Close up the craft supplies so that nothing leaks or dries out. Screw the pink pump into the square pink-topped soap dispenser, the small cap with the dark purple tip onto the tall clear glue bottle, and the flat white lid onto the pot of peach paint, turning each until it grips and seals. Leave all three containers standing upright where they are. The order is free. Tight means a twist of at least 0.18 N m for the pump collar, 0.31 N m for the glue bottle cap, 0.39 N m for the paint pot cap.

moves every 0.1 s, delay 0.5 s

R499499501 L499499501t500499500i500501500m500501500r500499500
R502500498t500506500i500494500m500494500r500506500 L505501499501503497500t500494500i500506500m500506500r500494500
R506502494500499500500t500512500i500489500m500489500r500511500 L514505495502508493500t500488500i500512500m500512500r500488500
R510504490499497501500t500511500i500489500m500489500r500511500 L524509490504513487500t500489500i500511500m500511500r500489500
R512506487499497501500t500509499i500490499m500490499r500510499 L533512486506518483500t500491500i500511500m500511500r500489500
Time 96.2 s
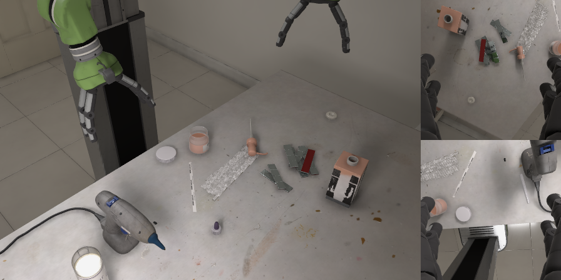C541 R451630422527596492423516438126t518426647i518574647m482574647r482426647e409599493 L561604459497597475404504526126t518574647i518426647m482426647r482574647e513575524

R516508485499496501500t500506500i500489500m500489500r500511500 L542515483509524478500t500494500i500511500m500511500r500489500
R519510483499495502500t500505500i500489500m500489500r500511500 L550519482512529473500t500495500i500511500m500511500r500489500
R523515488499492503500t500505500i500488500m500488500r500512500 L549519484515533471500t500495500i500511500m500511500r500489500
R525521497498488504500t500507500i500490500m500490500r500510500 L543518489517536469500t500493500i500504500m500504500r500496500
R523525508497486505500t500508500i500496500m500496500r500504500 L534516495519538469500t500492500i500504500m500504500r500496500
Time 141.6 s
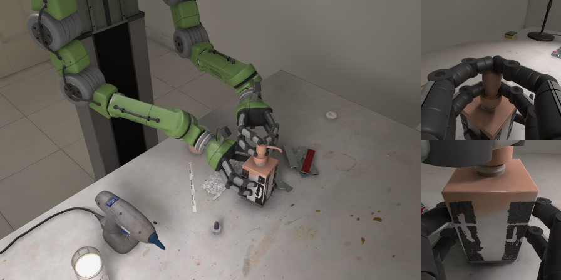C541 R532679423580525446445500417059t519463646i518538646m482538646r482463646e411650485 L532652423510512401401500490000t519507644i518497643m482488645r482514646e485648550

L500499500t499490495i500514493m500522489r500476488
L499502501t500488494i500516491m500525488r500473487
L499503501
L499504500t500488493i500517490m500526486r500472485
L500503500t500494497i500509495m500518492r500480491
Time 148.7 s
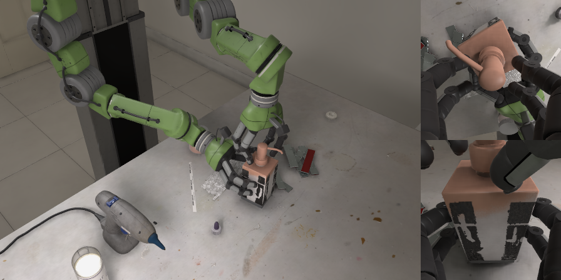C541 R532679422580525446445500417059t519463646i518538646m482538646r482463646e411650485 L531659426499600500410500456047t519531647i518469647m482469647r482531647e504606497

Lt500488500i500513500m500512500r500487500
Lt500488500i500513500m500513500r500487500
Lt500496500
Lt500492497i500512495m500510496r500490496
Lt500483492i500524488m500518490r500481490
Lt500476489i500532483m500524486r500475486
Lm500518490r500483490
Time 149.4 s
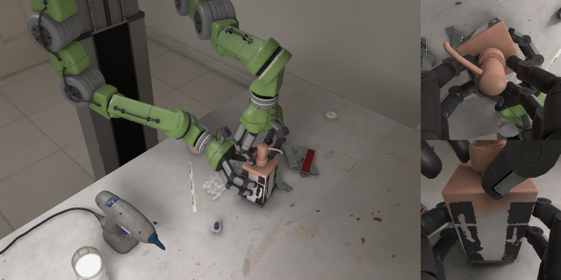C541 R532679422580525446445500417059t519463646i518538646m482538646r482463646e411650485 L531660426499600500410500456031t519524647i518476647m482476647r482523647e504606497

Lt500475489i500533484m500517492r500484491
L499499502t500481493i500525490m500509497r500491497
R499500501 Lt499487496i500516495m500500501r500500501
Lt499486496i500518494m500502500r500498500
L500499502499502500500t500482494i500523491m500507497r500492496
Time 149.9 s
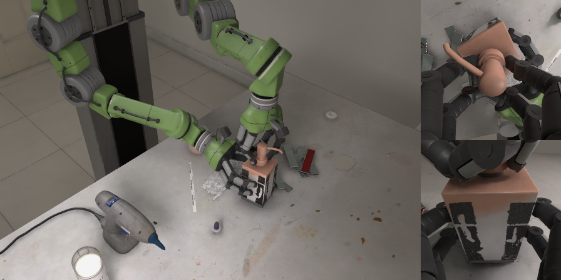C541 R532679422580525446445500417059t519463646i518538646m482538646r482463646e411650485 L531660426499600500410500456025t519521646i518480646m482494641r482505641e504606497

L502500502499512500500t500480492i500527489m500511494r500489494
L504500502500524500500t500478491i500530487m500514493r500486493
L506499502500536499500t500476489i500532485m500516491r500484491
L507499502500544499500t500475489i500533484m500517491r500483491
Re501499500 L507499501500549500500e505507496
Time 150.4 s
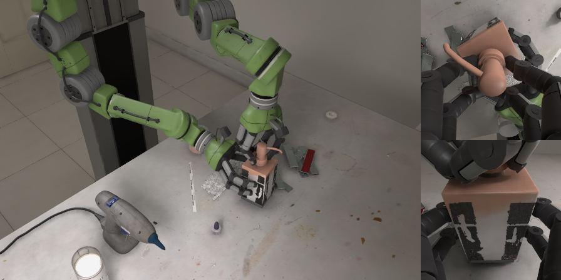C541 R531679422581525446445500417059t519463646i518538646m482538646r482463646e411650485 L531660426499600500410499457026t518522647i518479647m482493642r482506643e503607498

L507499499500551500500t499475489
L507499498500552500500
L506499497499552500500
L505499495499551500500
L504499494500551500500
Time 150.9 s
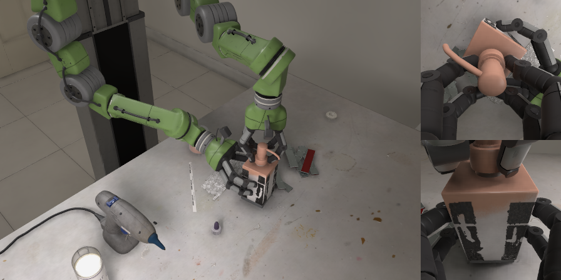C541 R532679422580525446445499417059t519463646i518538646m482538646r482463646e411650485 L533660426500600500401500515025t519521647i518480647m482494642r482505642e504608497

L503499494500552499500
L501499494499552499500
L500499493499551500500
L498499494499551500500
L497499494499551500500
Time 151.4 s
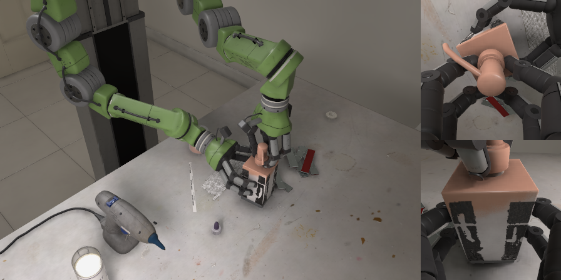C541 R532679422580525446445499417059t519463646i518538646m482538646r482463646e411650485 L536661424499600500457500590025t519521647i518479647m482494642r482505642e507610495

L496499495500552500500
L494499496500552500500t500478491i500531486m500514493r500486493
L493499497499551500500t500476490i500534484m500517491r500483491
L492498498499551500500t500476489r500483490
L492499499499552500500
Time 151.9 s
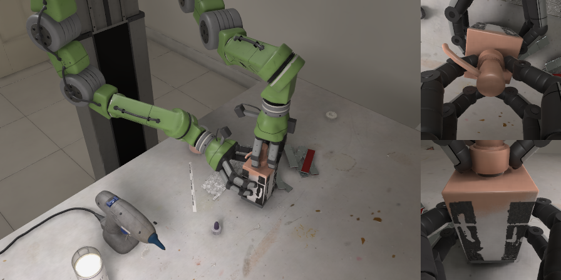C541 R532679422580525446444500417059t519463646i518538646m482538646r482463646e411650485 L536661420499600500550501586025t519520646i518479647m482494642r482505642e508610491

L492499501499552500500
L492499503499552500500
L492499504500552499500
L493499506500551499500
L494499507500551500500
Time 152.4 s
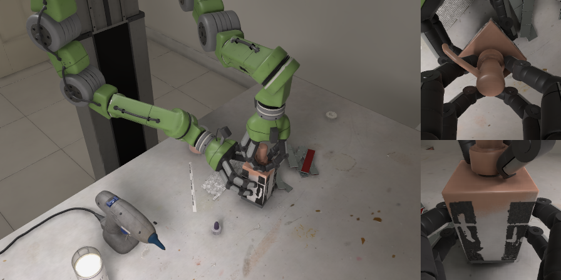C541 R532679422580525446444500417059t519463646i518538646m482538646r482463646e411650485 L533661418499600500600501507025t519520646i518479647m482495642r482505642e507611489

L496499507500551500500
L497499508500548500500
L498499508500543500500
L499499507500536500500
L500499505500527500500
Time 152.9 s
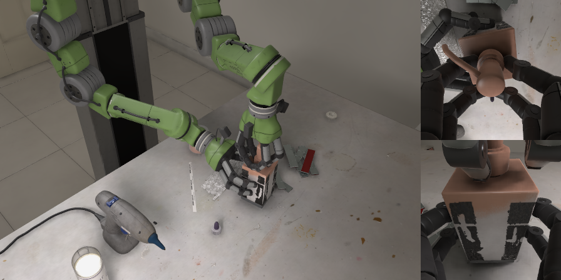C541 R531679422580525446444500417059t519463646i518538646m482538646r482463646e411650485 L529661420500600500554500416025t519520646i518479647m482494642r482505642e504615491

L500499503500515500500
Lt499482493i501526489m500509495r500491495
Lt499489496i501517494m500501500r500499500
Li501517494
Lt500488496i501518494
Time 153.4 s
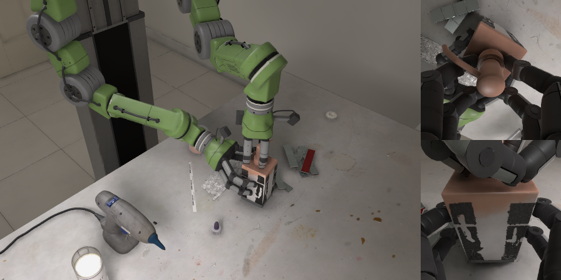C541 R531679423580525446445500417059t519463646i518538646m482538646r482463646e411650485 L528661422500600500487500401025t519520646i518479647m482494642r482505642e503619493

Li501518494
Lt500494498i500509497m500501499r500499499
Lt499500500i500501500m500501500r500499500
Lt500501500i500499500m500499500r500501500
Lt500501500i500499500m500498500r500502500
Lt500502500i500498500m500497500r500503500
Lt500502499i500498499m500497500r500503500
Lt500508499i500492499m500485502r500515502
Lt500508500m500482503r500519503
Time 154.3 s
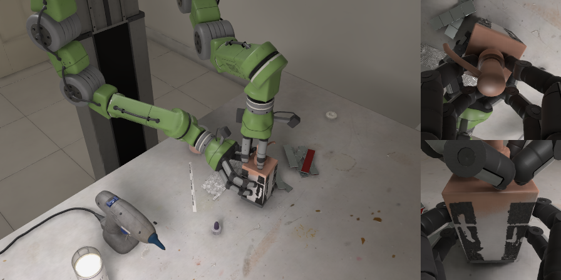C541 R531679422580525446445500417059t519463646i518538646m482538646r482463646e411650485 L528661423500600500479500402029t518523647i518478647m482493643r482507643e503619493

Lt500504500i500495500m500484503r500517503
Lm500490502r500510502
Lr500505501
Lm500497500
Ri501465490m501464489r501534491 L500493501
L500483501m500499500r500501500
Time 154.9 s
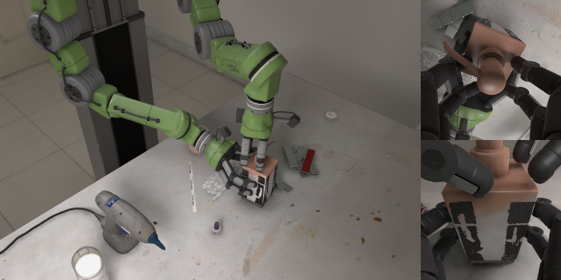C541 R532679422580525446445500417059t519463646i518538646m482538646r482463646e411650485 L528661423500600500479500402045t518531646i518470646m482477645r482523645e503619493

Ri501465490m501464489r501534491 L500472501500496500500
Ri501465490m501464489r501534491 L500463500500488500500
Ri501465490m501464489r501534491e501501500 L499468497500476500500e501469495
Ri501465490m501464489r501534491e501502500 L499483495500462500500e500470497
Ri501465490m501464489r501534491e501502500 L501495495500453500500e500479497
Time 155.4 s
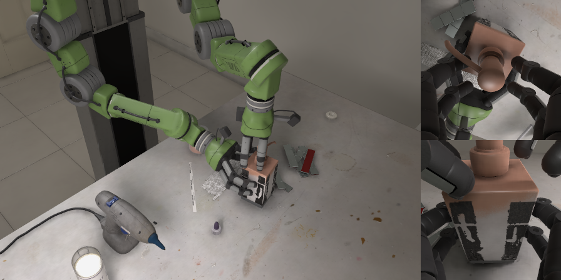C541 R532679422580525446445500417059t519463646i518538646m482538646r482463646e411650485 L528659423500600500479500402046t518531646i518469647m482469646r482530647e504618493

Ri501465490m501464489r501534491 L503500494500451500500
Ri501465490m501464489r501534491 L504499494500450500500
Ri501465490m501464489r501534491 L504499496500450500500
Ri501465490m501464489r501534491 L505499497500450500500
Ri501465490m501464489r501534491 L506500498500450500500
